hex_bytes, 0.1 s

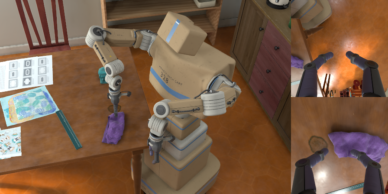R -150 1424 1276, 1 100 0, 5 0 -100, 55, tips 0 -36 146, 0 36 146. L 47 1329 901, -7 100 -3, 24 -1 -97, 30, tips 0 24 146, 0 -23 147. Base. Camera 2265, 1 72 70, 100 -1 0

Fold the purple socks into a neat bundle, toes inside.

8008EE7A780080080092B800800800800800800800800800800800800C23800800800800800800800800800
